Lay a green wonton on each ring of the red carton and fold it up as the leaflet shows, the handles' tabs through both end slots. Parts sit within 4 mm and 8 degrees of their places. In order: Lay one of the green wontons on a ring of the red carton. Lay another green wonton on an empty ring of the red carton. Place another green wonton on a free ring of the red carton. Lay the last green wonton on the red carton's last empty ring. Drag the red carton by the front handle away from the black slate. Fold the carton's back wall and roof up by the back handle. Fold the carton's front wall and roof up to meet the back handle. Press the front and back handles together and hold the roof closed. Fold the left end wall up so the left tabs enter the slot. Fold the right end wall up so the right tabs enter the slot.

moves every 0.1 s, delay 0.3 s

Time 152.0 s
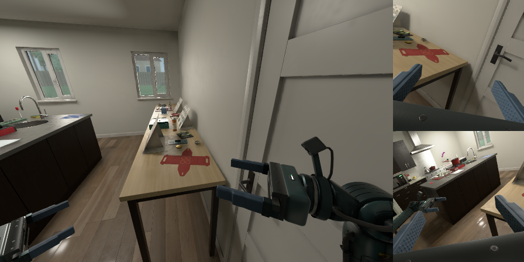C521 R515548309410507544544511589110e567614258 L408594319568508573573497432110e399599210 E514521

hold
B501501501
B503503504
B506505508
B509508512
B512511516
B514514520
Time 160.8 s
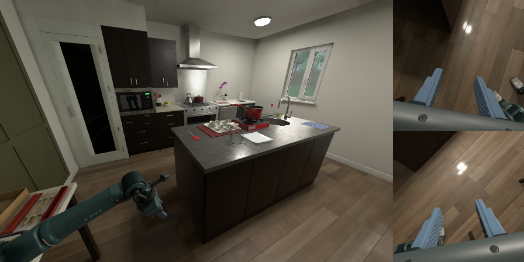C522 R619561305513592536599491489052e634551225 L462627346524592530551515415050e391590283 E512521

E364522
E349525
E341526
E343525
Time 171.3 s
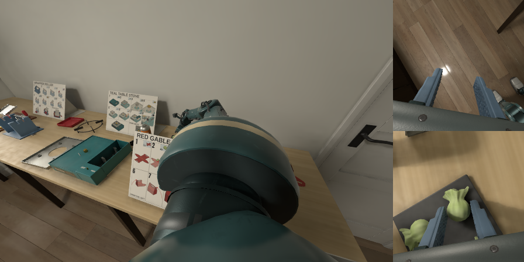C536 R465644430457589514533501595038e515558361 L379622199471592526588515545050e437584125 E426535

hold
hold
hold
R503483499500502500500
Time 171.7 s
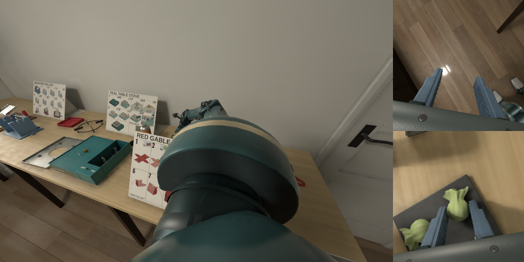C536 R465644430457589514533501594033e515558361 L379622199471592526588515545050e437584125 E426535

R507468497499505499500
R515467495497510498500
R520476492495515497500
R522483492495517497500
R523488492496518497500
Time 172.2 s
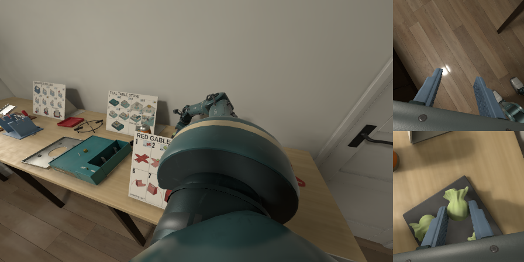C536 R469634429460590516540502591033e524549362 L379622200471592526588515545050e437584125 E426535

R523491492496518498500
R523493491496518498500e519487494
R523495491497518498500e517489494
R523496492497518499500e514485493
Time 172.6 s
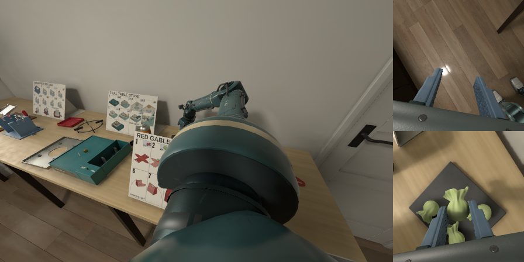C536 R479628425470593520564504577033e533540359 L379622200471592526588515545050e437584125 E426535

R523496492497519499500e511485494
R523497492498519499500e511487494
R523497492498518499500
R523498491498518500500
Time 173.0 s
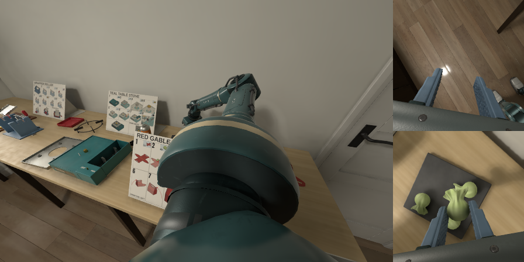C536 R489625421478595523583505556033e540534357 L379622199471592526588515545050e437584125 E426535

R523499491498518500500
R523499491498518500500
R523499491499519500500
R523499491499519501500
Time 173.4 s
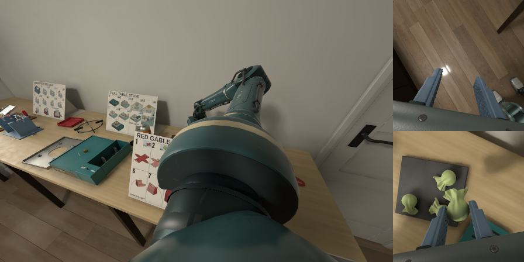C536 R500625418486596526595506531033e544528354 L379622200471592526588515545050e437584125 E426535

R523499492499518501500
R524500492499518501500
R523500491499518502500
R523500491499519502500
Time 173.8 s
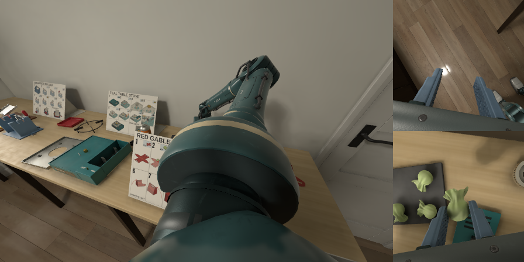C536 R510624414493596527600506503033e546522351 L379622200471592526588515545050e437584125 E426535

R523500491499519501500e503491495
R523500491499518501500e503492495
R523500491499518501500e502491495
R523500490499518501500e500491496
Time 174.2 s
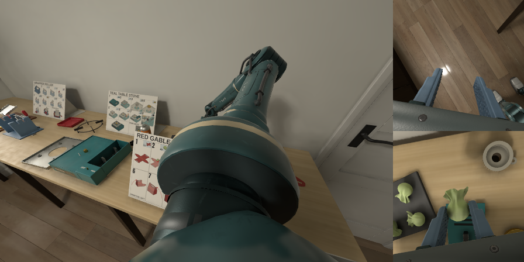C536 R520624410499596527596508474033e547517349 L379622200471592526588515545050e437584125 E426535

R523500490499518501500e500492496
R523500491499518500500e501493496
R523500491499518500500
R523500491499519501500
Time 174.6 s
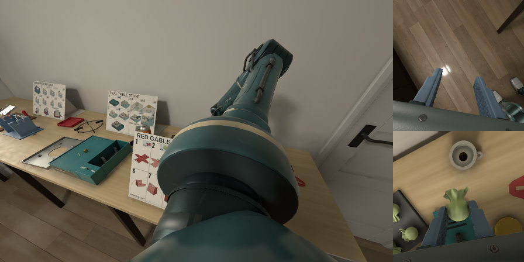C536 R531624406505596526585509448033e547513347 L379622199471592526588515545050e437584125 E426535

R523500491499519501500
R523500490498518501500
R523501490498518500500
R523501490498518500500
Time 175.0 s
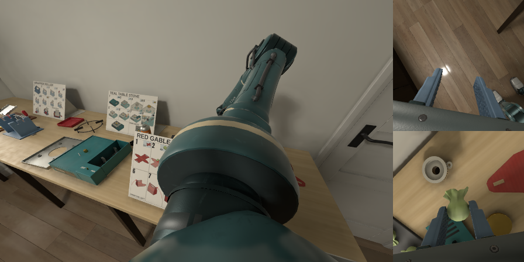C536 R541624401511597522567509426033e548511345 L379622199471592526588515545050e437584125 E426535

R524501490498518500500
R523500491499518499500
R522501490499518499500
R522502490498518499500e503502499
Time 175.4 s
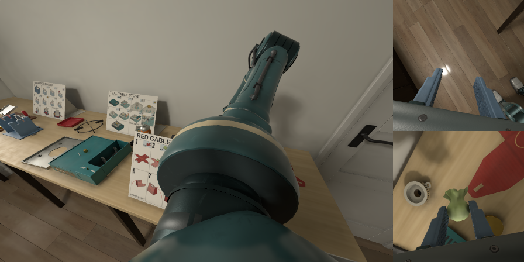C536 R551625397516598515544507410033e548510344 L379622199471592526588515545050e437584125 E426535

R523502490498519498500e503504500
R523503490498519497500
R522503490498518497500
R522503490497517496500
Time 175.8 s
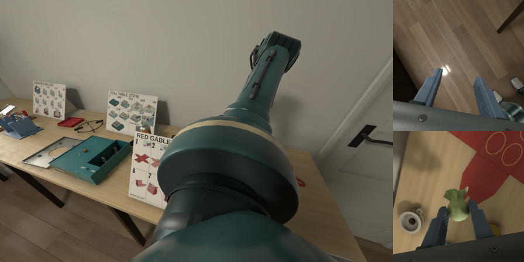C536 R561625392522597507517504401033e549510344 L379622200471592526588515545050e437584125 E426535

R523504490497517496500
R522505489498518496500
R521506489498518495500
R522507490497517494500
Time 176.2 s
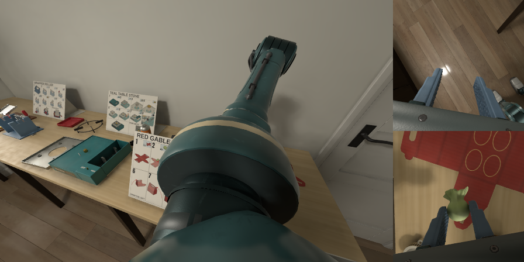C536 R571627388528596497490500401033e548512346 L379622200471592526588515545050e437584125 E426535

R522509491498517494500
R521511490498517494500
R520513490498516493500
R518513491498514493500
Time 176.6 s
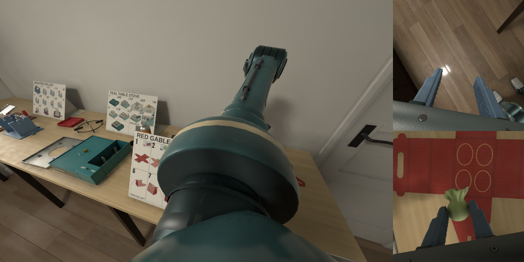C536 R581630383534593485463499407033e546518349 L379622199471592526588515545050e437584125 E426535

R511508495499508496500
hold
hold
R500500499500500500500
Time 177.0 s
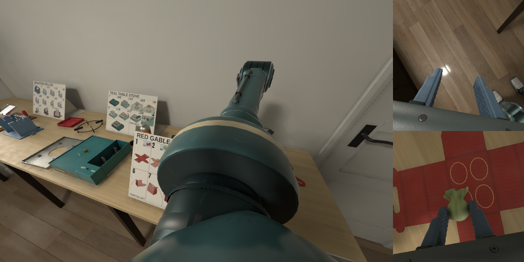C536 R588635380538589476446500416033e544525353 L379622199471592526588515545050e437584125 E426535

hold
R500502499
R499513496500499500500
R499525492499498500500e499517504
R500525494e498520505
